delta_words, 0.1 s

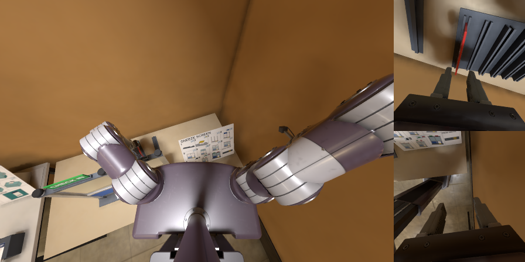R 372 604 171, -4 100 -6, 91 6 40, 59. L -485 962 377, -23 91 35, -83 0 -56, 34. Base. Head 0 62. Camera 1830, 0 88 47, 100 0 0

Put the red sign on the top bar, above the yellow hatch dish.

R right 0 L left 1 down 12 away 5 tipaway 0 B500500500 E501500
